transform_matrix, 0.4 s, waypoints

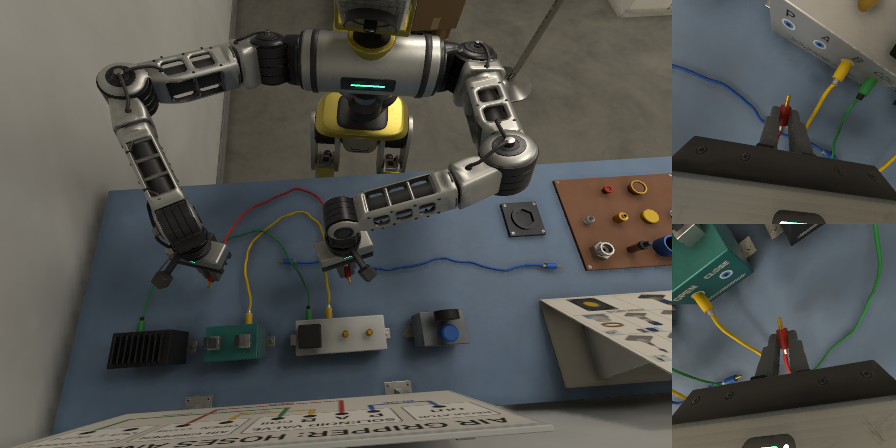R 509 -323 962, 21 -4 -98, -15 -99 0, 14. L 476 -18 957, 20 8 -98, 39 -92 1, 14. Base. Camera 654 -23 1670, -38 -4 -93, -8 100 -1
right matrix: 0.965 -0.151 0.214 0.509 -0.146 -0.989 -0.036 -0.323 0.217 0.003 -0.976 0.962; gripper: 0.014
left matrix: 0.898 0.391 0.203 0.476 0.383 -0.920 0.079 -0.018 0.218 0.007 -0.976 0.957; gripper: 0.014
base: 0.000 0.000 0.000

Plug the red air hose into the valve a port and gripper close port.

right matrix: 0.969 0.114 0.220 0.557 0.112 -0.993 0.023 -0.280 0.221 0.003 -0.975 0.944; gripper: 0.000
left matrix: 0.959 0.174 0.222 0.523 0.169 -0.985 0.037 -0.019 0.225 0.002 -0.974 0.941; gripper: 0.000
